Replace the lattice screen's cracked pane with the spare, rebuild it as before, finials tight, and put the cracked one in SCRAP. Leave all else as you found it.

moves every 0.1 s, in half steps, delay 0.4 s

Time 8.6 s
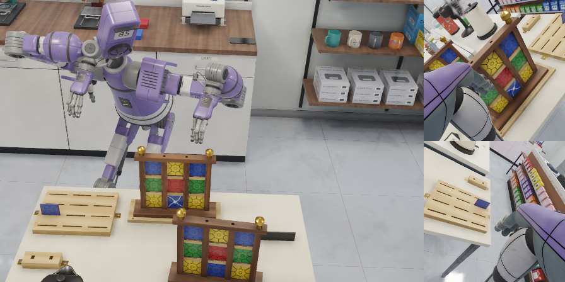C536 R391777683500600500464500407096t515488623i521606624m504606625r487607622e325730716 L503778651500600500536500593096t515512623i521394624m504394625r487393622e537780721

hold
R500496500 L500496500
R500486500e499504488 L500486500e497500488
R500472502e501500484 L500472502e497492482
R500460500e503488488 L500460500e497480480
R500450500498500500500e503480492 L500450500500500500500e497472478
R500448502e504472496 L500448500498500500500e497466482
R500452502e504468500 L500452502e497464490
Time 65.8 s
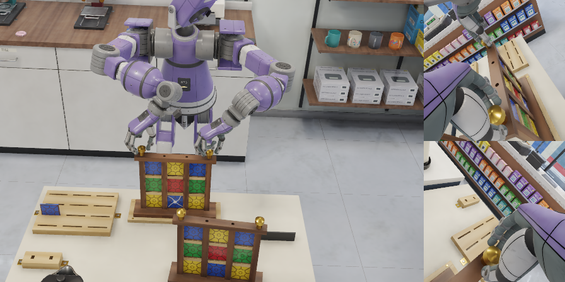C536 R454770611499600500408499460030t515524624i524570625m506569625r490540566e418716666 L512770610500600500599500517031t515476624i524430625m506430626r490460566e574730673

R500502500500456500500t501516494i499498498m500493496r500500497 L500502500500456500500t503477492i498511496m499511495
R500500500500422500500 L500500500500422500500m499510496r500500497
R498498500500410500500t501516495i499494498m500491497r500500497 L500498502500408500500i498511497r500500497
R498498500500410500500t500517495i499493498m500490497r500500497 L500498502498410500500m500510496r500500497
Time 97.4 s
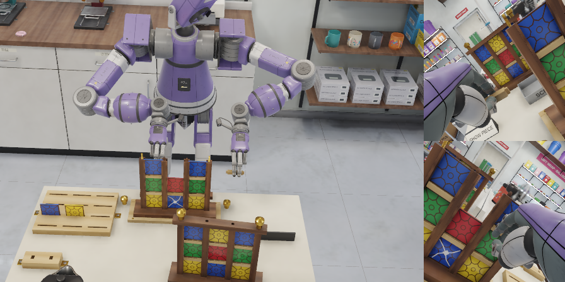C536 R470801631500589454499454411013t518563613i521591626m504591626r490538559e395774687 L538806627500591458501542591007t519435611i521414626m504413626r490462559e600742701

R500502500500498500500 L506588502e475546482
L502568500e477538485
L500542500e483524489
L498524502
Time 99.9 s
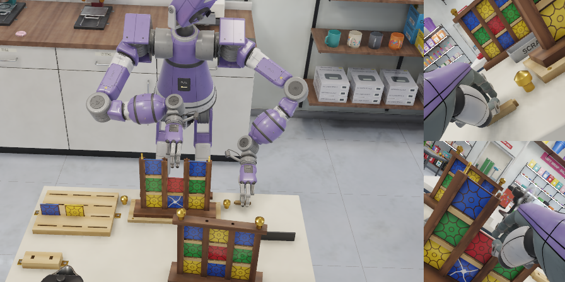C536 R482798629500589455500455411013t518563613i521591626m504591626r490538559e407775680 L547840629499590456500544590010t523438613i521413625m504413625r490462559e595758700

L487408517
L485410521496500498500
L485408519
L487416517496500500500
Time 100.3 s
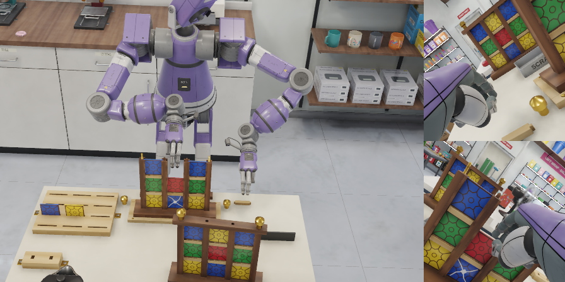C536 R482797629500589455500455411013t518563613i521591626m504591626r490538559e407774680 L546824630500589455500545589006t520434610i521413625m504413625r490462559e600751703

L489432515
L491452511498502500500
L496476504
hold
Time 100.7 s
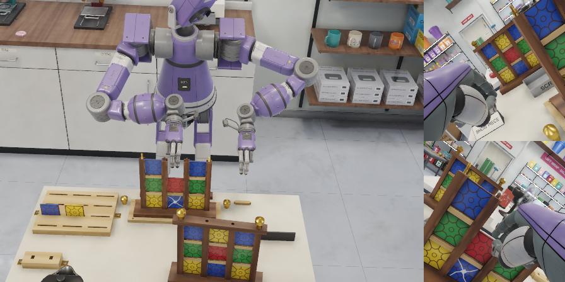C536 R482797629500589455500455411013t518563613i521591626m504591626r490538559e407775680 L543804634500588453500547588005t520434610i521413625m504413625r490462559e604743710

L500500500
hold
hold
hold
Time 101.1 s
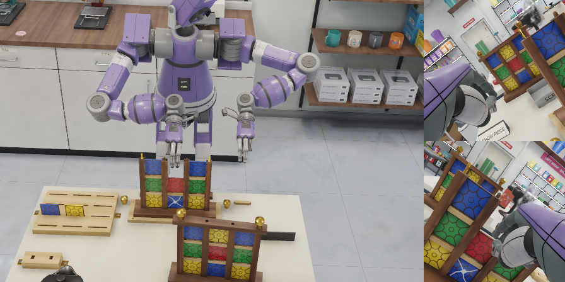C536 R482797629500589455500455411013t518563613i521591626m504591626r490538559e407774680 L542795636500587451501549587005t520434610i521413625m504413625r490462559e606740713

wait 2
R501502482
R500502462
R501502450500502500500
R501506446
R499514460
R499520478e502498498
R499528492
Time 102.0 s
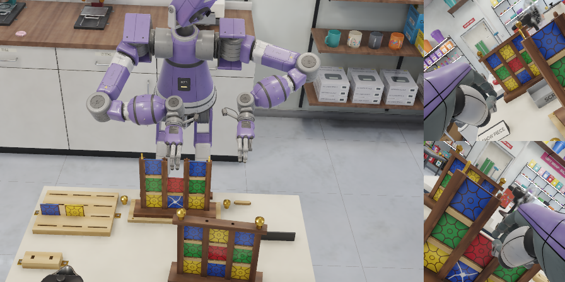C536 R482798625500589455500455411013t518563613i521591626m504591626r490538559e407774680 L542795636499587451501549587005t520434610i521413625m504413625r490462559e606740713

R500532498
R500530498
R500520496
hold
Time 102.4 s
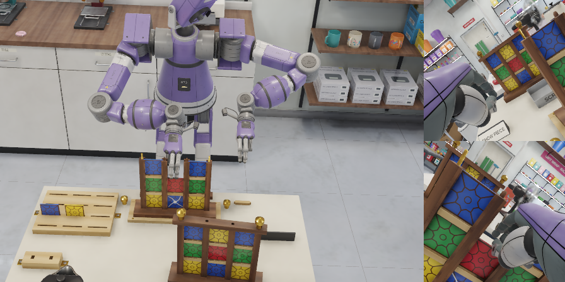C536 R482801617499590456499456410013t518563613i521591626m504591626r490538559e409773679 L541795636499587451501549587005t520434610i521413625m504413625r490462559e606740713

hold
hold
Rt501503497i500492500m500492499
hold
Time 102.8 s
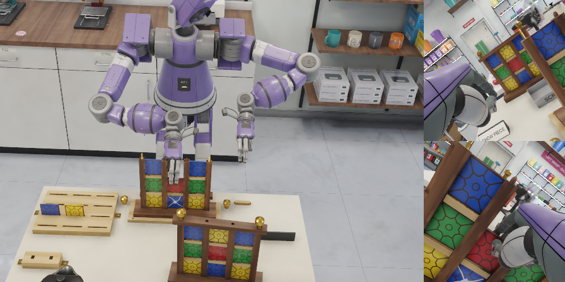C536 R482807616499589455499455411013t518563613i521591626m504591626r490538559e409776680 L541795636499587451501549587005t520434610i521413625m504413625r490462559e606740713

Ri500492500m500493500
Ri500492500m500495500
Ri500492500m500495500
Ri500492499m500494500
Rt501501500i500492499
